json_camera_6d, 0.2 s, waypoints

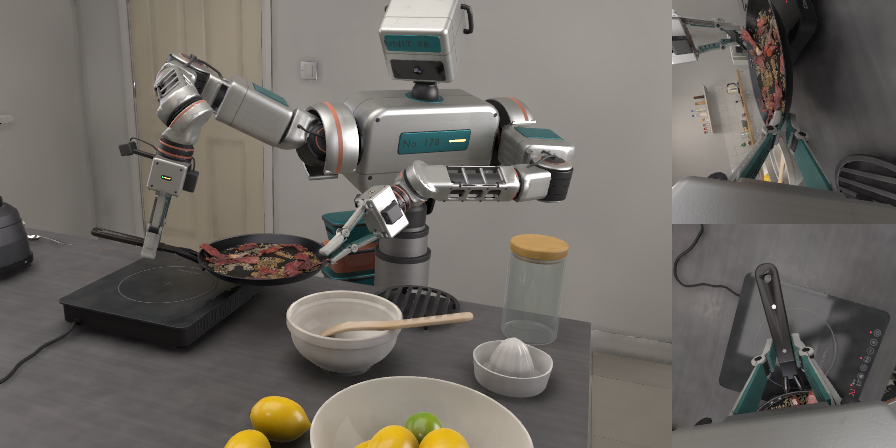R -351 41 1203, -30 92 25, -12 -30 95, 26. L -10 58 1254, -71 56 -43, 46 83 31, 8. Camera 1387, 2 -96 -29
{"right": {"position": [-0.351, 0.041, 1.203], "rotation": [-0.945, -0.259, -0.198, -0.117, -0.298, 0.947], "gripper": 0.026}, "left": {"position": [-0.010, 0.058, 1.254], "rotation": [-0.534, -0.022, 0.845, 0.461, 0.831, 0.312], "gripper": 0.008}}

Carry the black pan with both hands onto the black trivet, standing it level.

{"right": {"position": [-0.352, 0.033, 1.201], "rotation": [-0.945, -0.262, -0.195, -0.114, -0.294, 0.949], "gripper": 0.000}, "left": {"position": [-0.008, 0.048, 1.251], "rotation": [-0.542, -0.031, 0.840, 0.435, 0.845, 0.312], "gripper": 0.000}}
